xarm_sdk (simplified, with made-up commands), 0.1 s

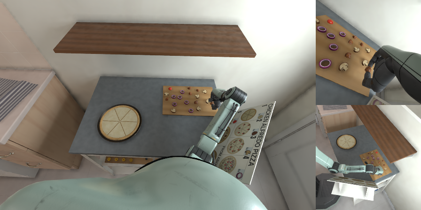R 731 -49 52, 0 0 -100, 94 34 0, 8, tips 22 36 129, 24 73 131, 8 53 85, -14 49 76. Base. Head 26 54. Camera 97 32 772, 53 26 -81, 44 -90 0
arm.set_servo_cartesian([731.1, -49.1, 51.7, -180.0, -0.1, 109.8])
arm.set_gripper_position(55)
arm.move_thumb(22.3, 36.1, 128.6)
arm.move_index(24.0, 72.8, 130.8)
arm.move_middle(7.9, 52.5, 85.0)
arm.move_ring(-13.5, 49.3, 76.3)
base.move(0.0, 0.0, 0.0)
head.move(26.1, 53.7)

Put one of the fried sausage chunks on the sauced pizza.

arm.set_servo_cartesian([713.6, -17.7, 56.6, -179.9, -0.1, 109.9])
arm.set_gripper_position(47)
arm.move_thumb(22.4, 37.2, 128.2)
arm.move_index(24.2, 72.3, 129.8)
arm.move_middle(7.9, 52.5, 84.9)
arm.move_ring(-13.5, 49.3, 76.2)
base.move(0.1, 0.0, 0.0)
